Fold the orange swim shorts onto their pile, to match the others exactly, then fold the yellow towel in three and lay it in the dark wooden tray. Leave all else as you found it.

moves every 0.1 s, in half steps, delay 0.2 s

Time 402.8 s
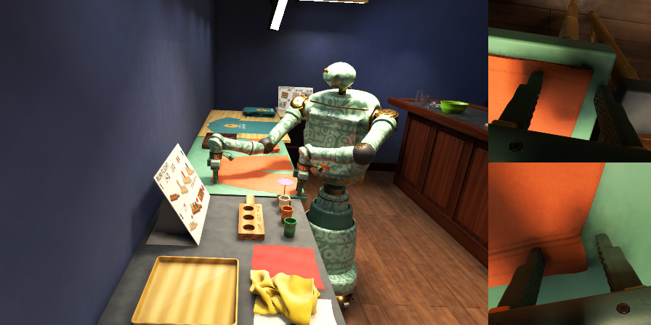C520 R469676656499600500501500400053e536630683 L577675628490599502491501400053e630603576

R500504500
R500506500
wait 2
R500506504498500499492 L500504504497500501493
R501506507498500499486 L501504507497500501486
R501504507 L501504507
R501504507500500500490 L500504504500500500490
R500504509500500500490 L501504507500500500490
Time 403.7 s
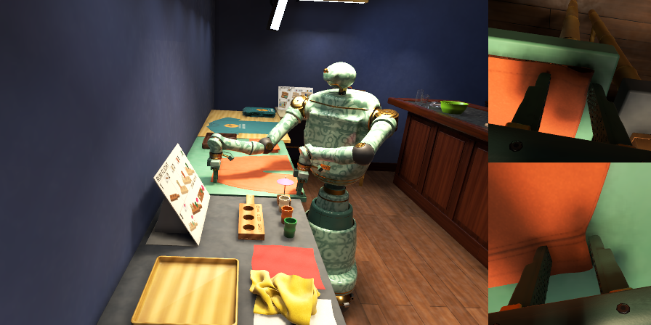C520 R469676657499600500501500400039e536630684 L577675629489599501491500400039e629603576

R501504507498500499496 L502504505500500500496
R500504509 L501504507
R500504509500500500492 L501504507498500499492
R500504509 L501504507
R500504509500500500494 L501504507500500500494
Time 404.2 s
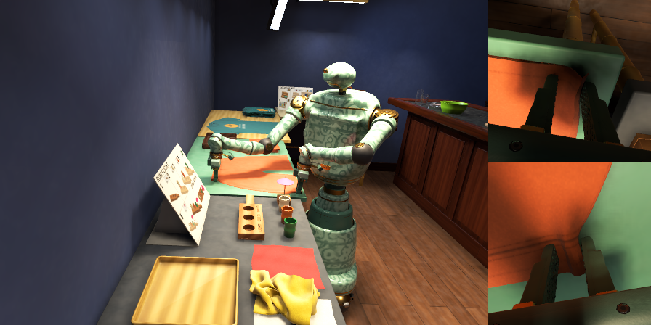C520 R470676658499600500501500400025e536631685 L577675630489599502491501400025e629603576

R500504509e497506512 L500504509
R500504509500500500494 L500504509500500500495
R499504511500500500494 L501504507
R499506511 L501504507
R499506511 L503504508
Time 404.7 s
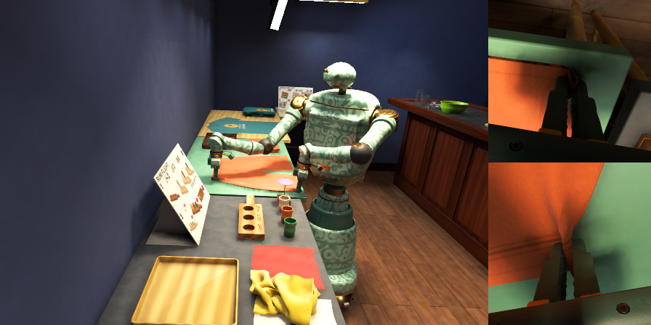C520 R470675660499600500501500400008e536632687 L577675632489599501491500400006e628603577

R499506511 L503504508
hold
hold
hold
hold
